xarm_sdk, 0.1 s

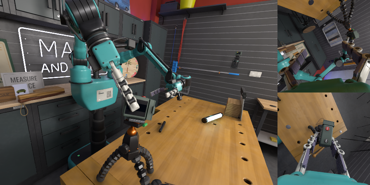R 748 -438 325, 49 22 -84, 72 -64 25, 42. L 659 -89 250, -29 -92 -27, 90 -35 26, 116. Camera 950 -692 450, -55 79 -28, 80 59 8
right.set_servo_cartesian([748.0, -437.7, 324.8, 163.5, -28.3, 56.4])
right.set_gripper_position(309)
left.set_servo_cartesian([659.4, -88.7, 250.1, 135.9, 68.0, 26.5])
left.set_gripper_position(848)

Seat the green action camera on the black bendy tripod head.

right.set_servo_cartesian([747.8, -438.7, 324.7, 163.5, -28.8, 56.4])
right.set_gripper_position(552)
left.set_servo_cartesian([659.1, -88.6, 250.2, 135.8, 68.0, 26.3])
